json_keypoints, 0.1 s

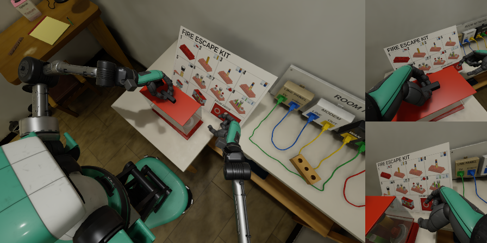R 558 -142 137, 6 79 -61, 100 -7 1, 27, tips 15 18 124, 15 76 126, 6 44 74, -10 40 66, -21 39 59. L 505 54 214, 0 -42 -91, -100 1 -1, 11, tips 16 -35 123, 23 -61 124, 6 -60 124, -10 -43 56, -22 -42 51. Base. Camera 369 -243 754, 16 31 -94, 66 -74 -13
{"right": {"points": [551.2, -236.6, 209.9, 534.4, -140.4, 136.3, 581.6, -143.5, 136.7], "thumb": [14.7, 17.6, 124.3], "index": [15.4, 76.0, 125.8], "middle": [6.3, 43.7, 74.4], "ring": [-10.0, 40.4, 66.1], "little": [-21.3, 38.9, 59.3]}, "left": {"points": [504.9, 104.3, 323.3, 489.7, 54.6, 214.0, 520.3, 54.3, 214.2], "thumb": [15.7, -35.0, 123.0], "index": [23.4, -60.6, 124.5], "middle": [5.9, -60.5, 124.4], "ring": [-9.8, -43.1, 55.9], "little": [-22.0, -41.9, 50.7]}, "base": [0.0, 0.0, 0.000]}

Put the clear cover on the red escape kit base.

{"right": {"points": [550.9, -236.6, 210.0, 534.0, -140.3, 136.5, 581.4, -143.5, 136.8], "thumb": [14.9, 18.0, 124.2], "index": [15.3, 75.7, 125.8], "middle": [6.2, 43.7, 74.5], "ring": [-10.0, 40.5, 65.6], "little": [-21.1, 39.6, 58.5]}, "left": {"points": [511.6, 100.2, 322.3, 498.8, 51.5, 212.9, 518.8, 51.3, 212.5], "thumb": [18.1, -56.6, 114.2], "index": [22.1, -50.0, 120.8], "middle": [5.1, -49.8, 119.6], "ring": [-10.0, -42.5, 55.7], "little": [-21.4, -41.1, 51.5]}, "base": [0.1, 0.1, 0.000]}
